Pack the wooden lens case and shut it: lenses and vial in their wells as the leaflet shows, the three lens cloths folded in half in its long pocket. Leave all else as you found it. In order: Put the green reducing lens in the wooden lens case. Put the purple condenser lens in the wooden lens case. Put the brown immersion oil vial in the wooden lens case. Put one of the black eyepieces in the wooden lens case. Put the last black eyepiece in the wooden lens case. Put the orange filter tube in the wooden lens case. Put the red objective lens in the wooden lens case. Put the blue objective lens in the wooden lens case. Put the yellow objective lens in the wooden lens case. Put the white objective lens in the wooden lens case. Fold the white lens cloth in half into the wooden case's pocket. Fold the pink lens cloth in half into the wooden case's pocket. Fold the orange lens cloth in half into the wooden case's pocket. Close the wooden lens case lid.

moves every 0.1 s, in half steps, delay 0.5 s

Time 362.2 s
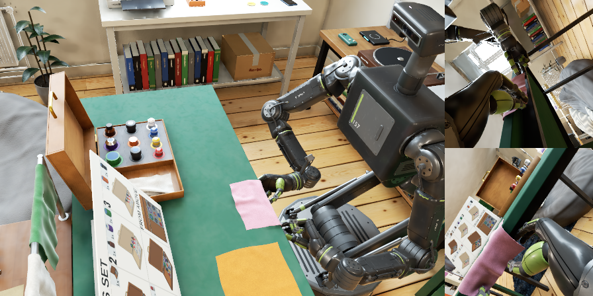C544 R550728430454491412411500546044t515517625i524576625m506576625r490540566l479540559e569718527 L559727397403509523477500403000t514458626i525452625m509448627r490458556l478458551e666737388

Rt500504500i500496500m500495500
Rt500504500i500495500m500495500
Rt500505500i500495500m500495500
Rt500505500i500495500m500495500
Rt500505500i500495500m500495500
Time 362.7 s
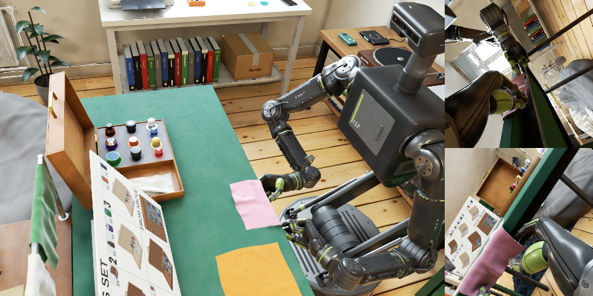C544 R550728430454492412411500546032t515524625i524570625m506570625r490540566l479540559e569718527 L559727397403509523477500403000t514458626i525452625m509448627r490458556l478458551e666737388

Rt500505500i500495500m500495500
Rt500505500i500495500m500495500
Rt499505500i500495500m500495500
Rt499505500i500495500m500494500
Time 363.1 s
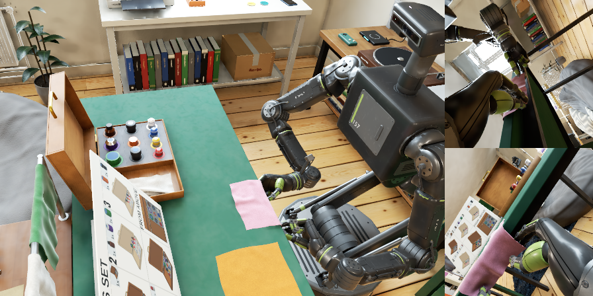C544 R550728430454492412411500546020t515529625i524564625m506563625r490540566l479540559e569718527 L559727397403509523477500403000t514458626i525452625m509448627r490458556l478458551e666737388

Rt500505500i500495500m500494500
Rt500506500i500495500m500495500
Rt500506500i500494500m500494500
Rt500507499i500494499m500494499
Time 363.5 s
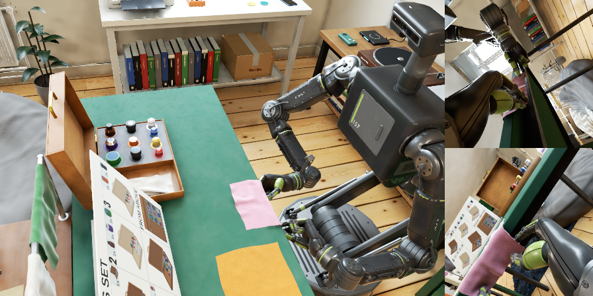C544 R550728430454492412411500546008t515535625i524558625m506557626r490540566l479540559e569718527 L559727397403509523477500403000t514458626i525452625m509448627r490458556l478458551e666737388

Rt500507499i499494499
Rt500509497m499495497
Rt501515495i497493498m499492496r500500498l500500498
Rt501520493i497491497m498490495r500500497
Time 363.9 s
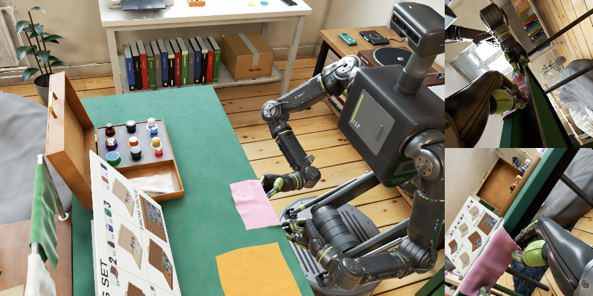C544 R550728430454492412411500546000t515540625i524553626m507552626r490540566l479540559e569718527 L559727397403509523477500403000t514458626i525452625m509448627r490458556l478458551e666737388

Rl501500497
Rr500500497
Rr500500497l501501498
Rm500493496l500500498
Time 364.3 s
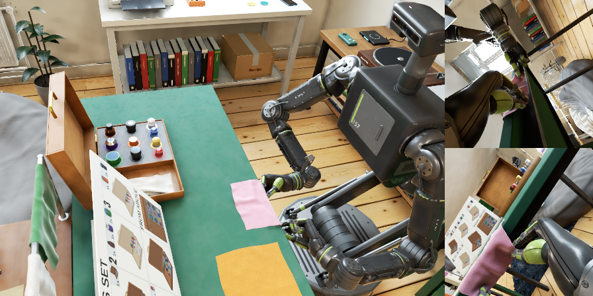C544 R550728430454492412411500546000t515539626i524550626m507550626r490540565l478540559e569718527 L559727397403509523477500403000t514458626i525452625m509448627r490458556l478458551e666737388

Rr500500497l500500498 L501498502
R505498504l500500498 L506496503
R513496507r500501497l500501498 L514496504
R522490511l500501498 L523492505
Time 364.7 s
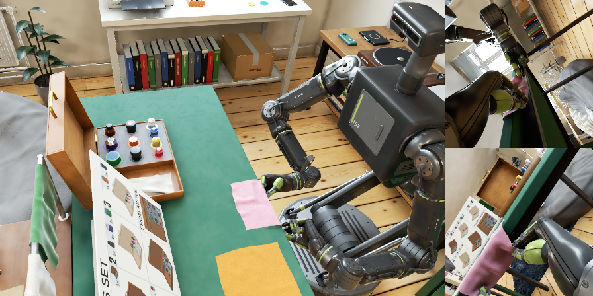C544 R550728430454492412411500546000t515541626i525550626m505548626r490540561l479540556e569718527 L559728397403509523477500403000t514458626i525452625m509448627r490458556l478458551e666737388

R527486512l500501498 L531486506
R525476512r499501499 L528478505
R516466509l500501499e494494501 L521468505
R506460506r500501499e488488500 L511462503
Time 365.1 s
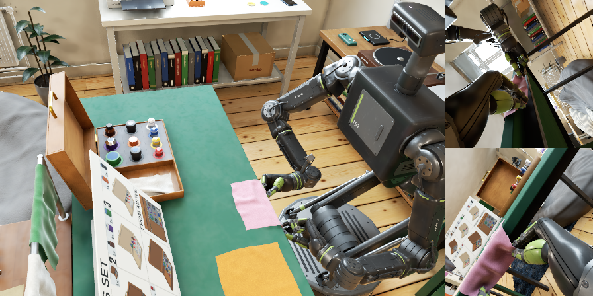C544 R551728430454492412411500546000t515541626i525550626m505548626r490541558l479540553e569718527 L560727398403509523477500403000t514458626i525452625m509448627r490458556l478458551e667737388

R501458502r500501499e488488500 L504458503
R498458501e490490499 L500458500
R498458501e490490499 L500458500
R498458501e487488498 L500458500
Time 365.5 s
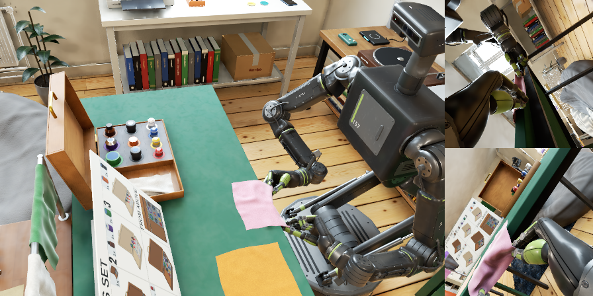C544 R556723433454492412411500546000t515540626i525550626m505548626r490542557l478541551e570718528 L566723399403509523477500403000t514458626i525452625m509448628r490458556l478458551e672736388

R499458503r500501500 L500456500
R498458501 L499458498
R496458502 L497458499
R496458502 L497456499
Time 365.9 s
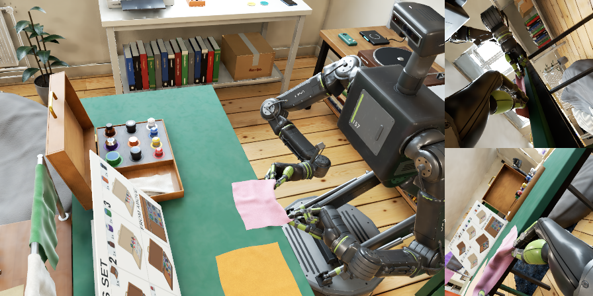C544 R556714433454492412411500546000t515540626i525550626m505548626r490543556l478542551e567716528 L567714399403509523477500403000t514457626i525451625m509447628r490458556l478458551e671735385

R496458502 L497458499
R496464502e502502499 L497464499m496513493
R496470502e506508503 L498470501
R498480501 L500478500
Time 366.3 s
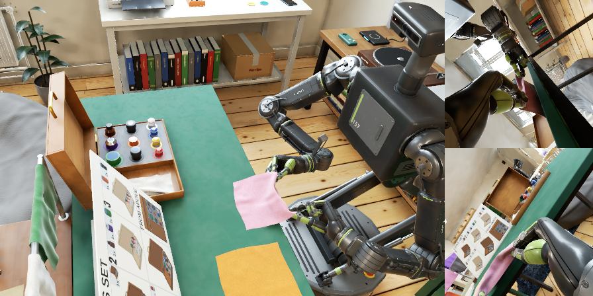C544 R556705433454491412411500546000t515540626i525550626m505548626r490543556l478542551e565714527 L566705399403509523477500403000t514457625i525452625m509447628r490458556l478458551e668734381

R499486503 L500486500
R499492503 L500492500
hold
hold
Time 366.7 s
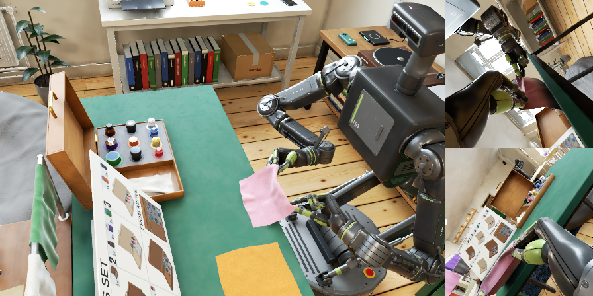C544 R555698433454491412411500546000t515540626i525550626m505548626r490543556l478542551e565714527 L566698398403509523477500403000t513456625i525452625m507447628r490458556l478458551e665732377

hold
R494494501500498504500 L496492500502500495500
R484488500501498511500 L493486499503502489500
R472482499502494517500 L489480501506502483500
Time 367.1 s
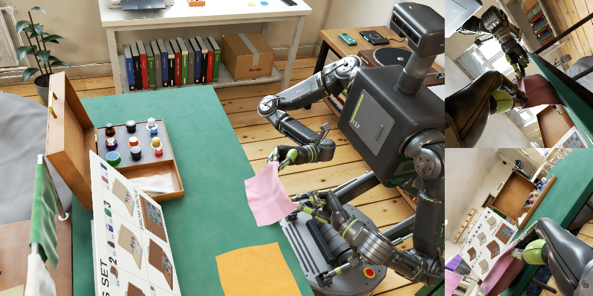C544 R555696433454491412411500546000t515540626i525550626m505548626r490543556l478542551e565714527 L566696398403509523477500403000t513456625i525451625m506447628r490458556l478458551e664732376

R467478498503490521500 L485472502510504476500
R462474498505488525500 L483468502511504474500
R460472497506488527500 L483466502511504471500
R459470495506488527500e476450531 L481466503509502470500
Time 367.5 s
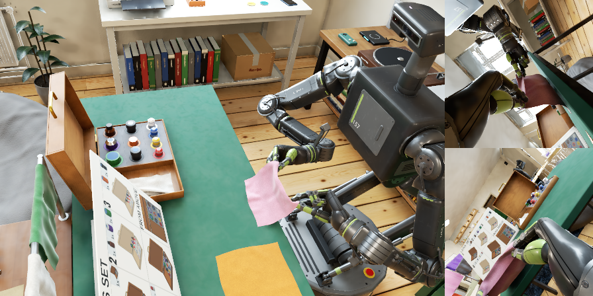C544 R554695432455490411411496545000t515540626i525550626m505548626r490543556l478542551e564712528 L565695398404512524477502403000t514456625i525451625m506447628r490458556l478458551e662731373

R459470495507488526500 L481466503507500471500
R459468495510488526500 L482466505507500471500
R460470497512488525500 L482468508505500472500
R461470496514488525500 L482468508503498473500
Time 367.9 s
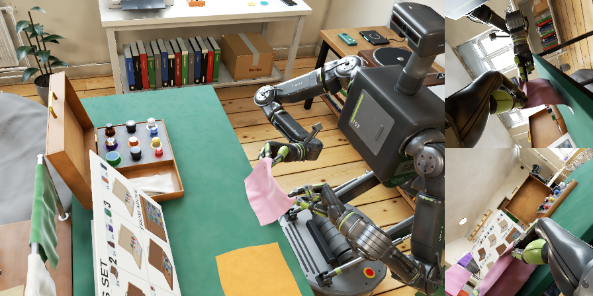C544 R547690431464486408410479538000t515540626i525550626m505548626r490543556l478542551e559704534 L562689399408528528476515404000t514456625i525452625m506448627r490458556l478458551e653725364

R461470496514488525500 L482468508503496473500
R464470497515488524500 L482468510503494473500
R462470498516490521500e490450519 L482470510500492475500
R464470497516490521500 L482470512499492478500
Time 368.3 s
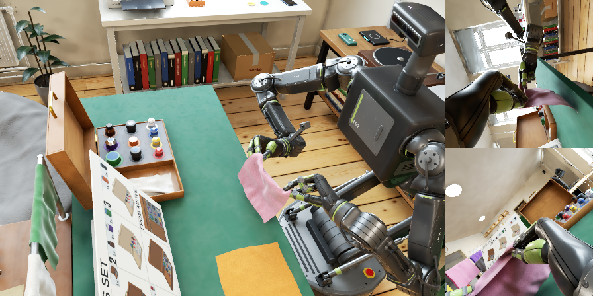C544 R538683429475487404413460528000t515541626i525549625m505548626r490543556l478542551e555694540 L558683400416546530480524405000t514456625i525452625m506448627r490458556l478458551e643716356

R464472497518490520500 L482470512499490482500
R466474496521490521500 L483472514498488485500
R466472496521492518500 L484474516497486486500
R467472498521492518500 L485476518496484489500
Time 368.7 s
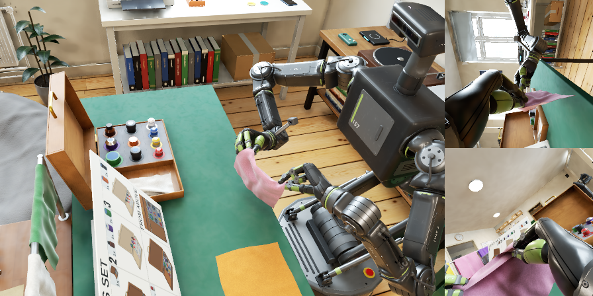C544 R531678428485494401419443516000t514541626i525549625m505548626r490543556l478542551e553685544 L554678401426562527489529405000t514456625i525452625m506448628r490458556l478458551e633707352

R469474497522492515500 L485476518495482491500
R467474498524494514500 L485476518496482493500
R468476500524494514500 L484478520497480495500
R470476499526494513500 L485480522498478496500
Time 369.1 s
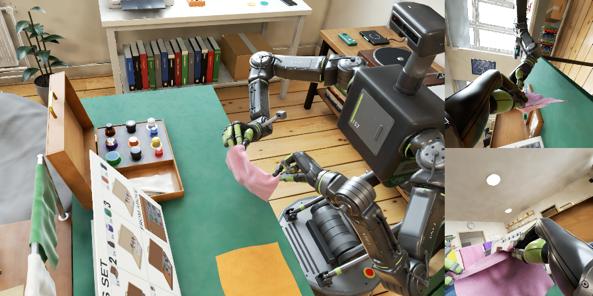C544 R523673427492507401428431501000t514541626i525549625m505547625r490543556l478542551e552676547 L550673403433571520501529404000t514456625i525451625m506448628r490458556l478458551e624699351

R470478500525496512500e497458499 L485482522499478498500
R470478500526498511500 L486484524498476501500
R472480499526498511500 L486484524499474503500
R472482499527498508500 L484486525502474504500
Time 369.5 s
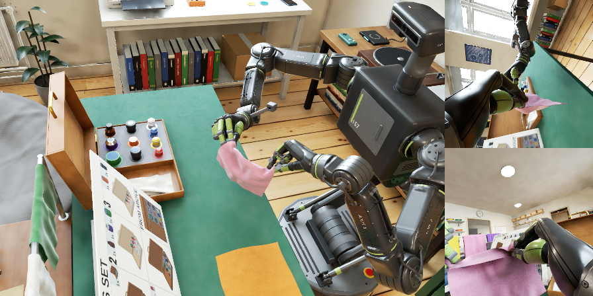C544 R516669426496523403437424485000t514541626i525549625m505547625r490543556l478542551e551668548 L546668407435576509516526405000t514456625i526451625m506447628r490458556l478458551e618693351

R470484500527498508500 L484488525503474505500
R472484499529500507500 L485488527504472507500
R473486501530502504500 L486490528507472508500
R475484500528502505500 L484492529509472509500
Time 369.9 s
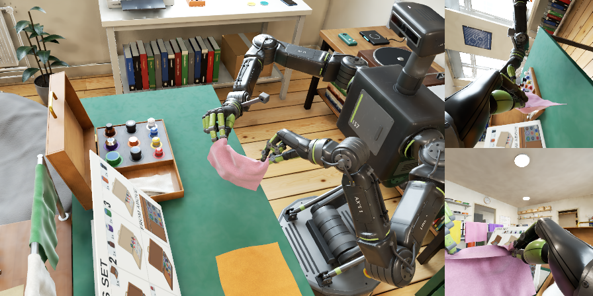C544 R510665425496540409443424469000t514541626i525549625m505548625r490543556l478542551e551660547 L541665411435576497534525409000t514455625i526451625m506447628r490458556l478458551e612689353

R475488500530504504500 L484492529510474510500
R478490501530504504500 L484492529510474510500
R479490500530504504500 L485494531513474511500
R479494500530506501500 L483496532515474510500
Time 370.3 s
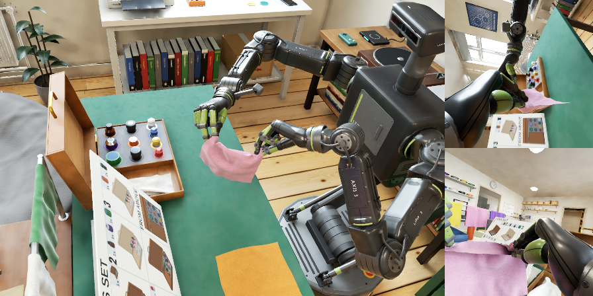C544 R504663426494558419446429454000t515541626i525549625m505548626r490543556l478542551e550655545 L537663416434574486550529419000t514455625i526451625m506447628r490458556l478458551e606687358

R478494501532508500500 L483498532516474509500
R480494502532510500500 L483498532519474510500
R480494502530510501500 L483498532519476510500
R480496502530512500500 L483498532519478510500
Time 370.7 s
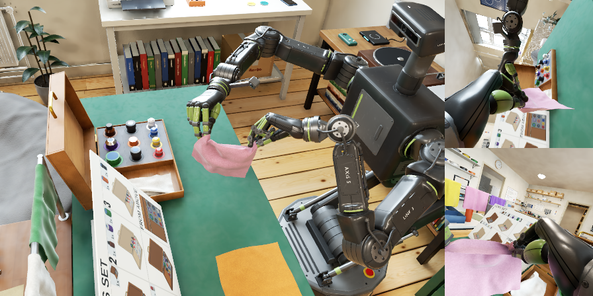C544 R499662426490574433447439441000t515541626i525549625m505548626r490543556l478542551e550649540 L533662421433571479563540433000t514455625i526450625m506447628r490458556l478458551e600688364

R482496501531512499500e506458453 L483498532521478509500e478506542
R482496501531514499500 L482500533522478506500e479492532
R482496501529516498500 L482498533522480506500
R481498503528518496500 L481498531523482505500
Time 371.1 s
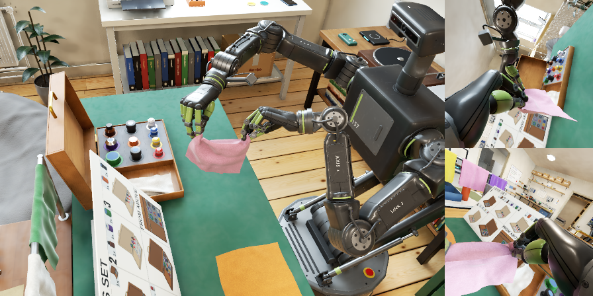C544 R494662428486587453443454432000t515541626i525549625m505548626r490543556l478542551e550640533 L528662427432569475571552452000t515455625i526450626m506448628r490458556l478458551e594691374

R483498502525520495500 L482500533523482505500
R486496503521520497500 L484498529521484505500
R489496501517516498500 L488498523516488505500
R494496501512512498500 L491500516512492505500
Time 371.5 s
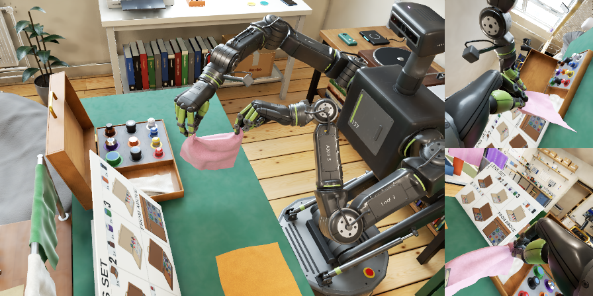C544 R489662429484595474434471430000t515541626i525549625m505548626r490543556l478542551e551632523 L523662434432570475574562473000t515455625i526450626m506448628r490458556l478458551e590690382

R497498499508508498500 L495500512508496502500
R500498500504506498500
hold
hold
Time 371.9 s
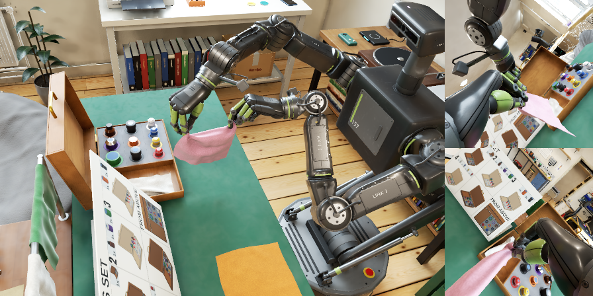C544 R485661431485599492424484437000t514541626i525549625m505548626r490543556l478542551e553628513 L519662440433571478574567491000t515455625i526450626m506448627r490458556l478458551e587692392

L503498501
hold
hold
hold
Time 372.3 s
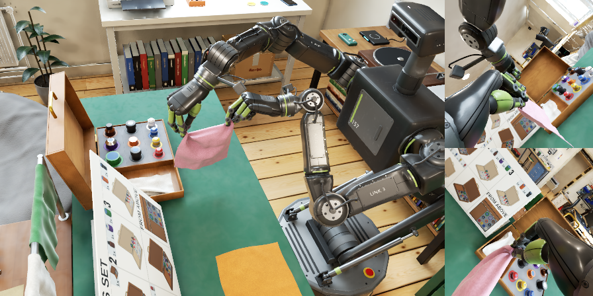C544 R485661431487599496421487440000t515541626i525549625m505548626r490543556l478542551e554628509 L518662441433571480573568495000t515455625i526450626m506448627r490458556l478458551e586693394

hold
R502498499
hold
hold
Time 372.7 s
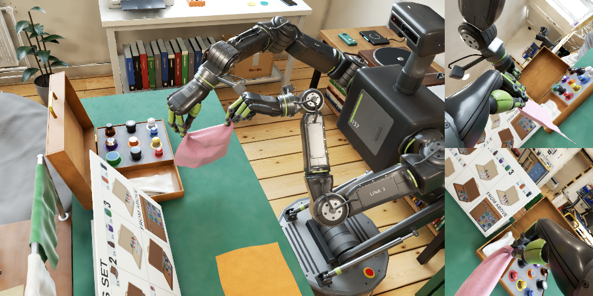C544 R485661431487599496421487440000t515541626i525549625m505548626r490543556l478542551e554628509 L518662441433571480573568495000t515455625i526450626m506448627r490458556l478458551e586693394

hold
hold
hold
hold
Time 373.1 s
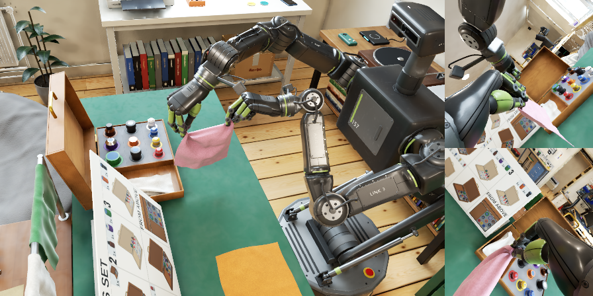C544 R485661431487599496421487440000t515541626i525549625m505548626r490543556l478542551e554628509 L518662441433571480573568495000t515455625i526450626m506448627r490458556l478458551e586693394

hold
hold
Le499490489
Le495466471
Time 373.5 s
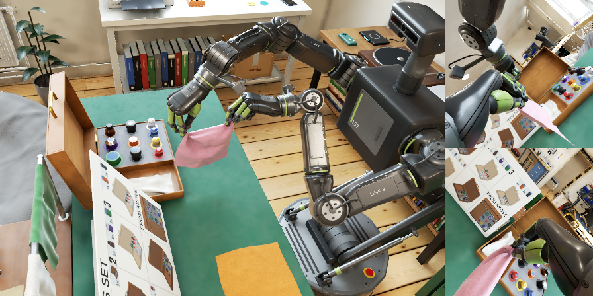C544 R485661431487599496421487440000t515541626i525549625m505548626r490543556l478542551e554628509 L518662441433571480573568495000t515455625i526450626m506448627r490458556l478458551e586693394

Le493438451
Le494424448
Le498420451
L503496501500500500500e501420461
Le504416466
Le505414472
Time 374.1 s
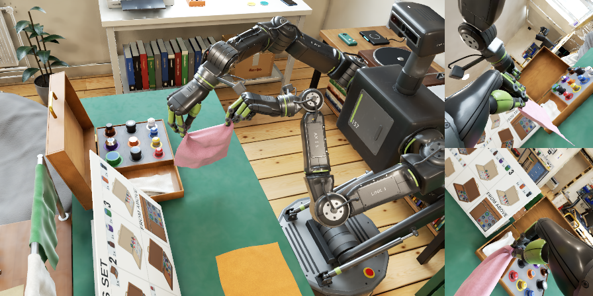C544 R485661431487599496421487440000t515541626i525549625m505548626r490543556l478542551e554628509 L518662442432571480573568495000t515455625i526450626m506448627r490458556l478458551e586686388

Le511414478
Le514412483
Le514418492
Le511440496
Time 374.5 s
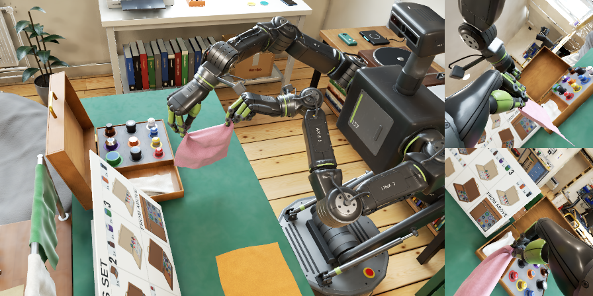C544 R485661431487599496421487440000t515541626i525549625m505548626r490543556l478542551e554628509 L518662441432571479573568495000t515455625i526450626m506448627r490458556l478458551e586668379

hold
hold
hold
hold
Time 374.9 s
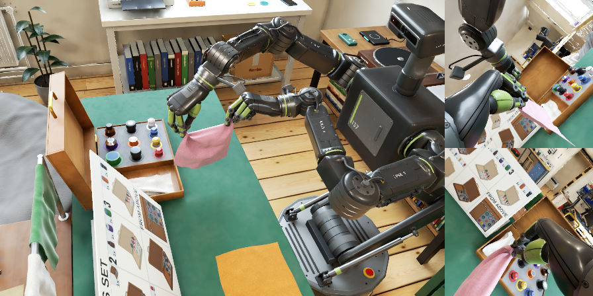C544 R485661431487599496421487440000t515541626i525549625m505548626r490543556l478542551e554628509 L518662441432571479573568495000t515455625i526450626m506448627r490458556l478458551e588650376

hold
hold
hold
B505499500
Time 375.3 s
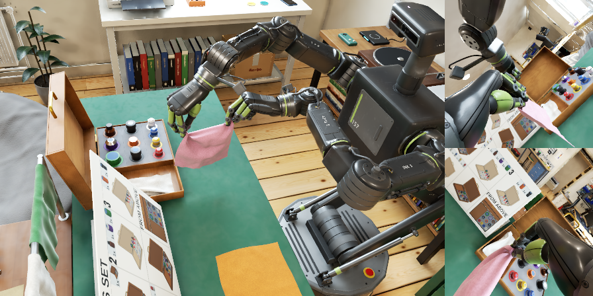C544 R485661431487599496421487440000t515541626i525549625m505548626r490543556l478542551e554628509 L518662441433571479573568495000t515455625i526450626m506448627r490458556l478458551e589647376

B514496500
B527493500
B538490500
B546488500
B551487500
B553486500
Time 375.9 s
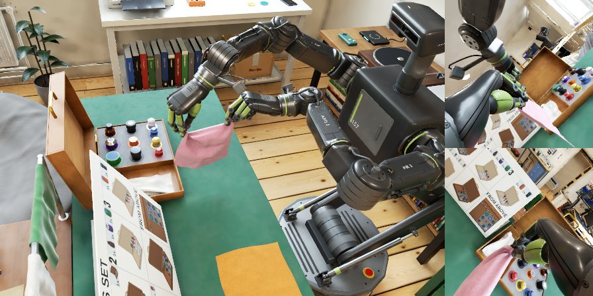C544 R483661431486599496421487440000t515541626i525549625m505548626r490543556l478542551e551628509 L517661441432571480573568495000t515455625i526450626m506448627r490458556l478458551e586647376

B553486500
B549487500
B542489500
B533492500
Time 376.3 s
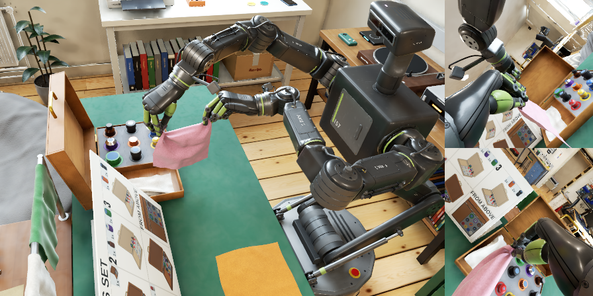C544 R463662430487599496421487440000t515541626i525549625m505548626r490543556l478542551e532628508 L496662440433571479573568495000t515455625i526450626m506448627r490458556l478458551e567647375

R509494500 B521495500
B509498500
hold
hold
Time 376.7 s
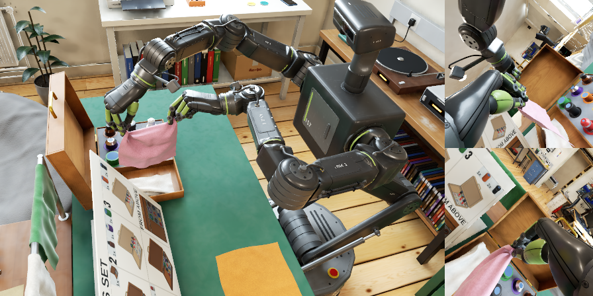C544 R441662429487599496421487440000t515541626i525549625m505548626r490543556l478542551e510628508 L474662439433571479573568495000t515455625i526450626m506448627r490458556l478458551e545647374

hold
hold
hold
hold
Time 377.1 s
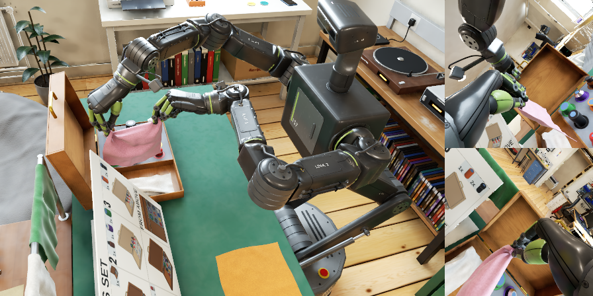C544 R436661429487599496421487440000t515541626i525549625m505548626r490543556l478542551e504627508 L469662439433571479573568495000t515455625i526450626m506448627r490458556l478458551e540646373

hold
hold
hold
hold
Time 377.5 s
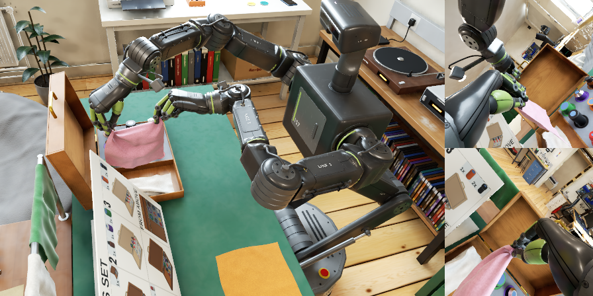C544 R436662428487599496421487440000t515541626i525549625m505548626r490543556l478542551e504628507 L469662439433571479573568495000t515455625i526450626m506448627r490458556l478458551e540647373

hold
hold
hold
hold
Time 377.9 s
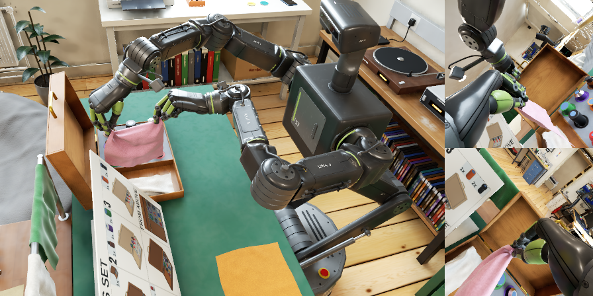C544 R436661428487599496421487440000t515541626i525549625m505548626r490543556l478542551e504628507 L469662439433571479573568495000t515455625i526450626m506448627r490458556l478458551e540647373

hold
hold
hold
hold
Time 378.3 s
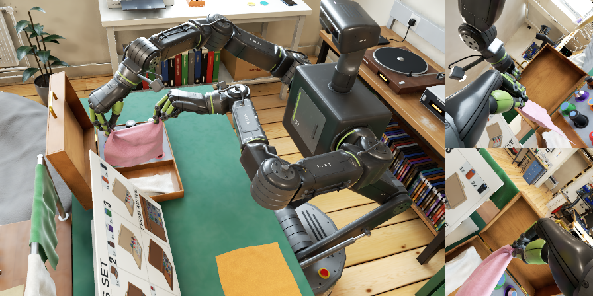C544 R436661428487599496421487440000t515541626i525549625m505548626r490543556l478542551e504628507 L469662439433571479573568495000t515455625i526450626m506448627r490458556l478458551e540647373

R503504501 L503504501
R504510503 L504510500
R504520503 L505518502
R504524503502500499500 L505524502501500497500
